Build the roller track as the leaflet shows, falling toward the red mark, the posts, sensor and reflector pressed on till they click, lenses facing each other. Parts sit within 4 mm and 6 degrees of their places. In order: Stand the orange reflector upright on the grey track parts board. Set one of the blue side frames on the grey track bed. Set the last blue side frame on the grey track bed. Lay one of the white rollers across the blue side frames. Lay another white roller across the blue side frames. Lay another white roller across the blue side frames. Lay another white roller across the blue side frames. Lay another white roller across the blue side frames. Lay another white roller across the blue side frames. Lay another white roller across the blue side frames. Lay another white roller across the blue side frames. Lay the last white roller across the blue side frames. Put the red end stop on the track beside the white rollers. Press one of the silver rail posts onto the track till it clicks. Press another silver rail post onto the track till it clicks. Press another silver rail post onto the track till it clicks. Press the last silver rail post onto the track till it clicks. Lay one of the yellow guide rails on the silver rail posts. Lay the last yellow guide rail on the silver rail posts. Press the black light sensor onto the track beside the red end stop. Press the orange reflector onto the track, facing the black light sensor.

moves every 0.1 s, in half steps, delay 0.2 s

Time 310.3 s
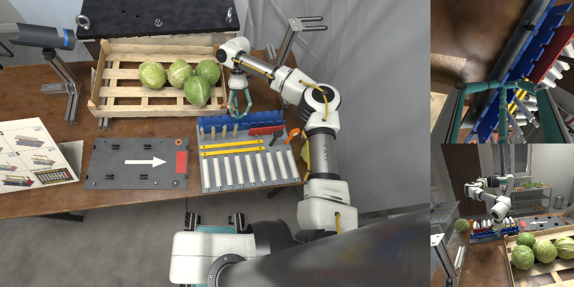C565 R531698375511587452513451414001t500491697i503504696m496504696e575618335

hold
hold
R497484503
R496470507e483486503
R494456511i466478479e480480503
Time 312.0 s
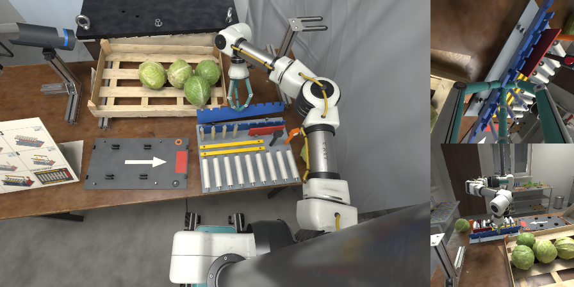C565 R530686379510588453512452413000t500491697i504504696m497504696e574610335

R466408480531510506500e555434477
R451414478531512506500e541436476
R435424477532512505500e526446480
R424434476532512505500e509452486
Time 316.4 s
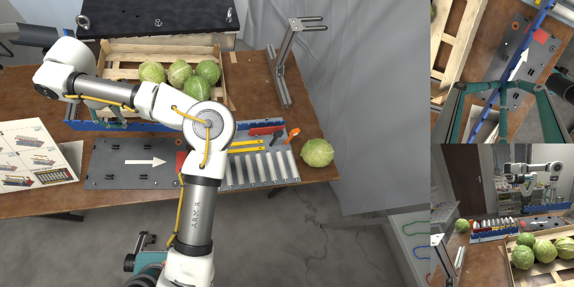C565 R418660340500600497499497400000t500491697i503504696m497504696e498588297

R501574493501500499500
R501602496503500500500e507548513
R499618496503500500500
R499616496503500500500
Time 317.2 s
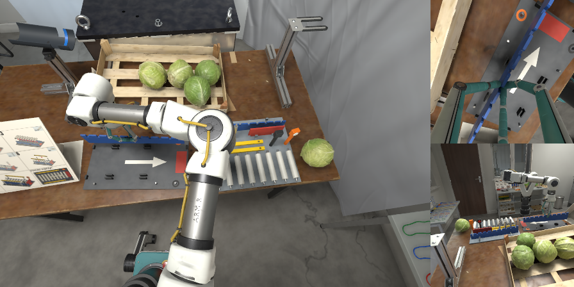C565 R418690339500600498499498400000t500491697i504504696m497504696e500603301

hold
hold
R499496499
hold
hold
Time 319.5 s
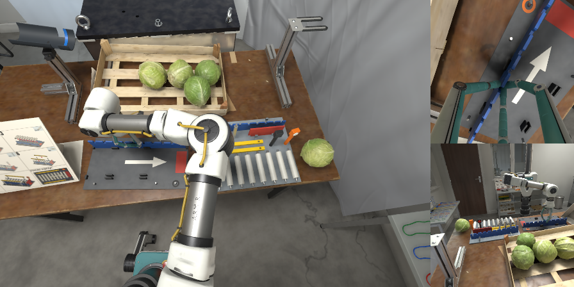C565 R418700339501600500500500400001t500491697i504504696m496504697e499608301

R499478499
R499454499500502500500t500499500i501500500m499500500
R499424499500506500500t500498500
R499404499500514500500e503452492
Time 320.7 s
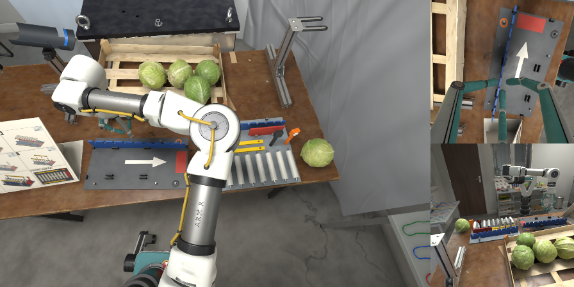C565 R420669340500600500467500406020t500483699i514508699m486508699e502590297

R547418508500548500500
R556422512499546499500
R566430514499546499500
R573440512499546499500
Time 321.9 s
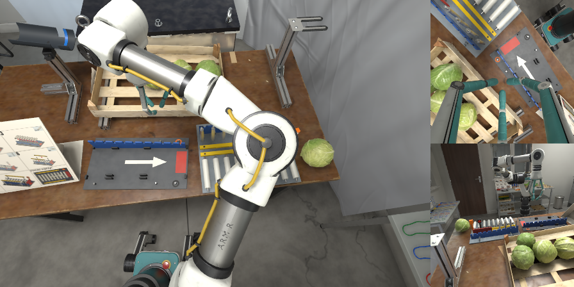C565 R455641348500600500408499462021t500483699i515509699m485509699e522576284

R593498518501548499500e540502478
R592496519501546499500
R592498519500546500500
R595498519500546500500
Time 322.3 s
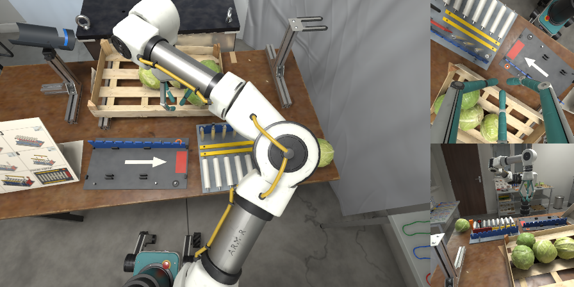C565 R473641352500600500400500493021t500483699i515509699m485509699e531577279

R593498518499548499500
R593498518500548497500e524506485
R592498519501548499500e523506486
R592500519501546499500e521508488
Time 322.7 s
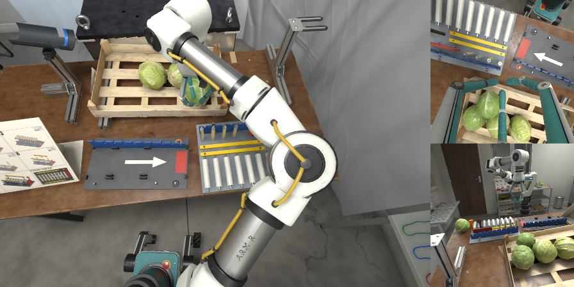C565 R490641356499600499402499521021t500483699i515509699m485509699e537579276

R592506519501546499500e521512488
R590516518501546499500
R586526517501548499500
R583536517499548499500
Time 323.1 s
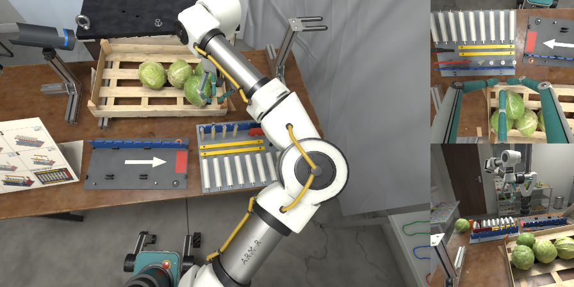C565 R504642359499600500410500544021t500483699i515509699m485509699e540579274

R576550515499548499500
R566560514501546499500e514526503
R558572511501546499500
R549576508501546499500
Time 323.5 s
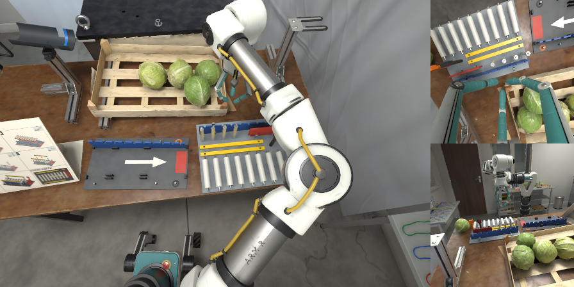C565 R520649363500600499428500570021t500483699i515509699m485509699e544584273

R540584506501548499500
R531588506501548499500
R524590502501548499500e510538507
R517590500500546500500e504534507
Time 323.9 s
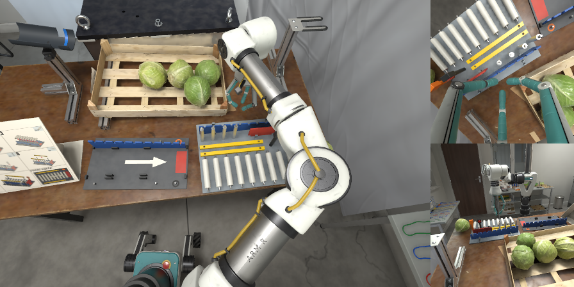C565 R528661364500600500447500585021t500483699i515509699m485509699e546588273

R511586500500544500500
R506580500500540500500
R504570499501530499500
R500558497503520500500
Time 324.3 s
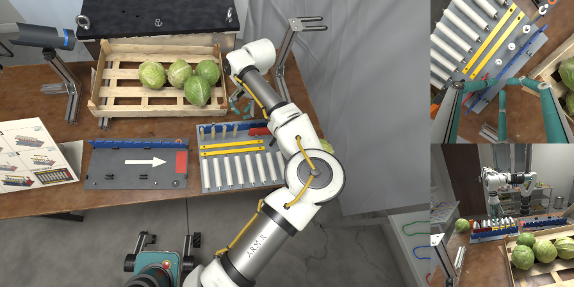C565 R532678365500600499475501597021t500483699i515509699m485509699e547595275

R499536496
hold
R499502499500502500500
hold
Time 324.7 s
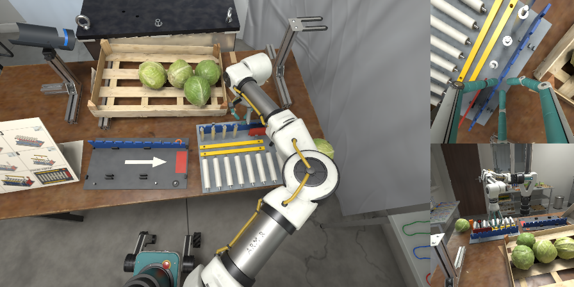C565 R533688365500600500487500599021t500483699i515509699m485509699e548598275

hold
hold
R497512497
R497526497
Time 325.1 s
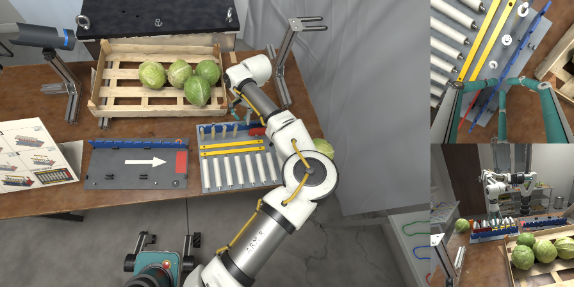C565 R533688365500600500487500599021t500483699i515509699m485509699e548598275

R497542497e493518513
R497546500t500503500i498499500m502499500
R496542499t500505500i496498500m504497500
R497534497t500505500
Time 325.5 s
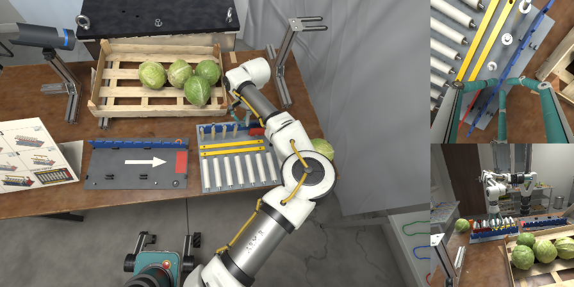C565 R533692365500600500487500599021t500483699i515509699m485509699e548600276

R497520497t500505500i496498500m504498500
Rt500501500i501500500m501500500
Rt500512495i486491494m515491494
Rt500524489i471483485m529483485
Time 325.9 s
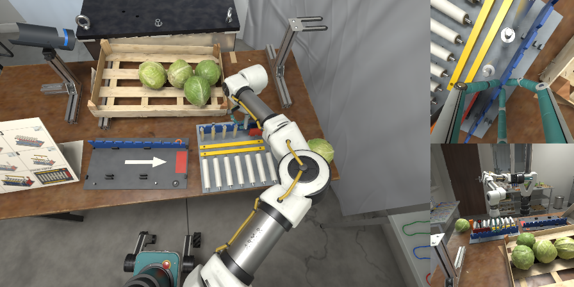C565 R533699365500600500487500599011t500489700i511507699m490506699e547602277

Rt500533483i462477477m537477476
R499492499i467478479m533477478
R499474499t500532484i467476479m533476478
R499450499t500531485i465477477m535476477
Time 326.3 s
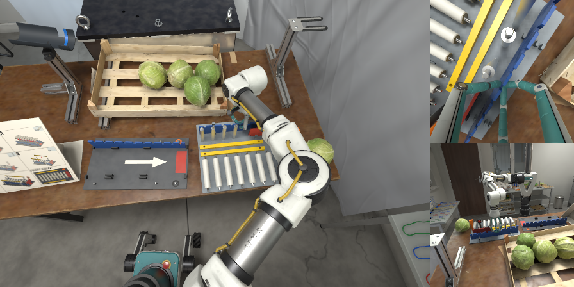C565 R532700365500600500487500599001t500493697i504505697m497505697e547603277

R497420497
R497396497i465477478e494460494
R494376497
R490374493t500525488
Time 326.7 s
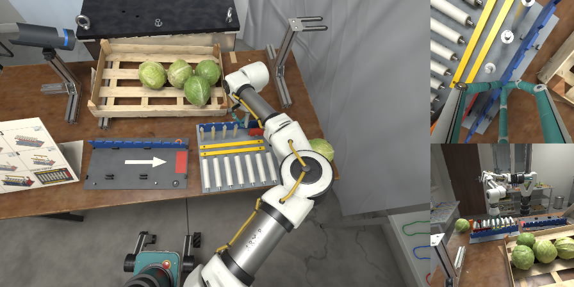C565 R533692366500600500487500599000t500497695i503503696m497502697e548598275

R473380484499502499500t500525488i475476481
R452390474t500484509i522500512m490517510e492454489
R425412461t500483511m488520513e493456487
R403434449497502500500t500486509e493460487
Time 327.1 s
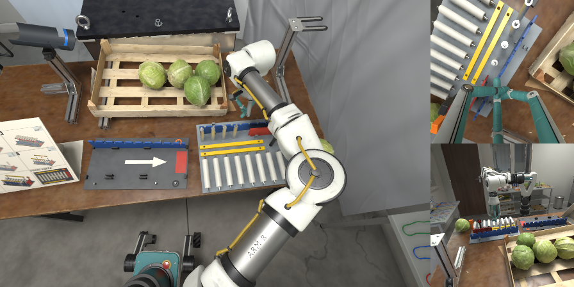C565 R531673365500600500488500599027t500513688i474499684m510482686e547592273

R389462441497504500500t500500501i506493502m511507499e497470486
R382480436m511507498e497476489
R378492435t500494502i514497505m503512502e493480496
R375496435499502501500t500491503i518499506m499514503e487480501
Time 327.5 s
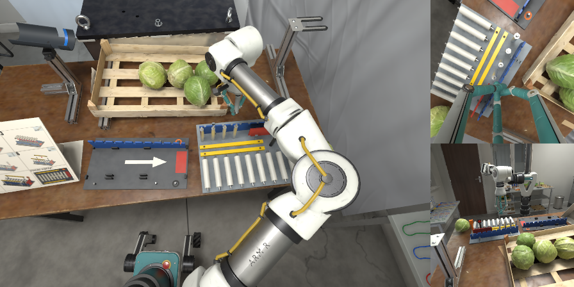C565 R517661358501600500489500599009t500505696i485502693m499487696e547584270

R375498435e482480507
R378498435499504501500m499514503e477478508
R378498435t500494503i515498505m502513503
R378498435t500495502i514497504m503512502
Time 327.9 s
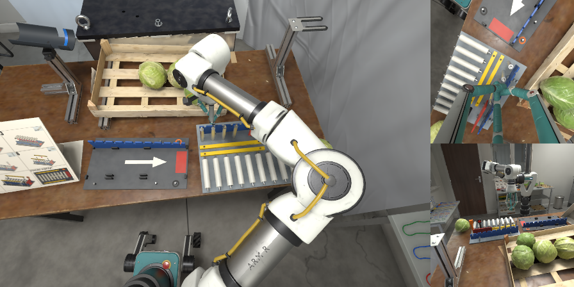C565 R496661347501600499491501600009t500505696i485502694m498487696e545580270

R378498435499502501500t500492503i517499506m499514503
R376498433499504501500e453472521
R375498435
R376498436
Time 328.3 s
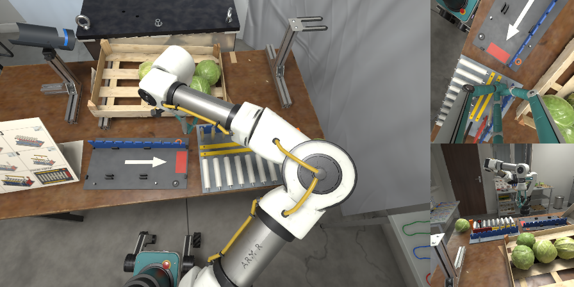C565 R475661336501600499492501600009t500505696i485502694m498487696e539576272

R378498435499502501500m500514503
R378498435499502501500e433476526
R378498435499504501500e426474525
R378502435e421476525
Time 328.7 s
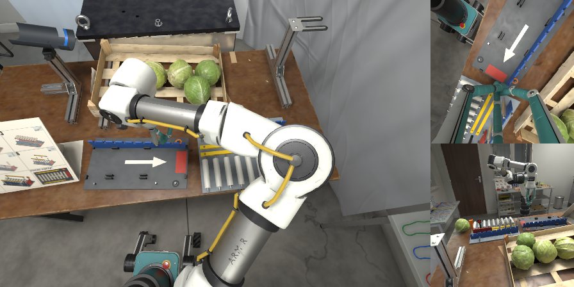C565 R454661325501600498494502600009t500505696i485502694m498487696e529570276

R383520438e419488529
R392544444499502501500e418500533
R411576452497502500500e427516537
R430600462499504501500e437534542
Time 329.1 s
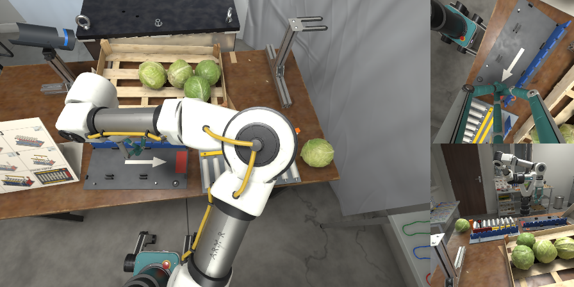C565 R431663313501600498496502600009t500505696i485502694m498487696e511565282

R455614474e451546542
R472614483e463546536
R486596489
R492572494
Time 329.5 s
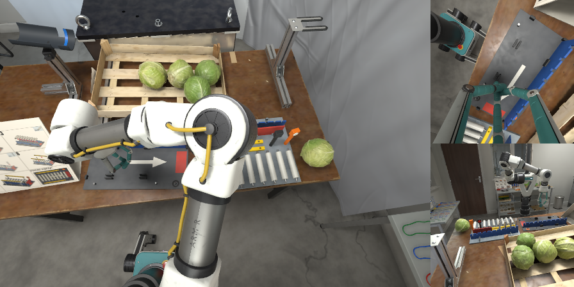C565 R421677308501600497497503600009t500505696i485502694m498487696e502569288

R496542496500502500500
hold
hold
R499500499
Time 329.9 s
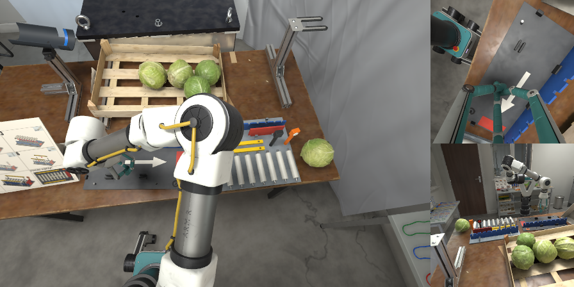C565 R419691307501600497498503600009t500505696i485502694m498487696e498575292

hold
hold
hold
hold
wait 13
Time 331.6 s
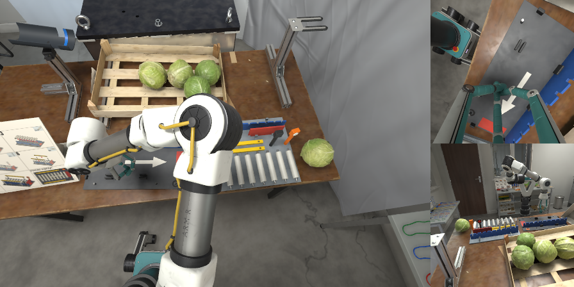C565 R419692307501600497499503600009t500505696i485502694m498487696e498576292

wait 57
R500474500i515503506m496508503
R506450503500498500500t500487503i520506506m491511503
R521418510t500481503i525509506m486514503
R542402520501498501500t500481503i526509505m487515503e558464465
R570404535500498500500i515501501m497514500e578470460
R593418546500496500500t500496500e587482460
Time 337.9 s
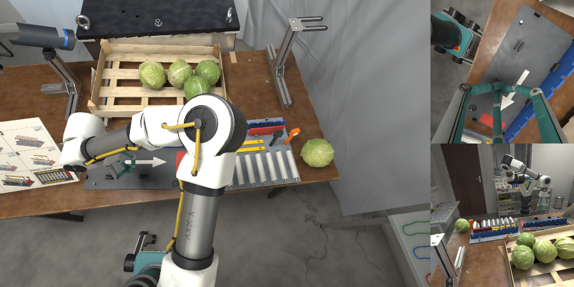C565 R421683308500600497498503600010t500489699i505509699m487498699e503571288

R608442554m501505500
R618462558501496499500
R622478559
R625488562501496499500e582526470
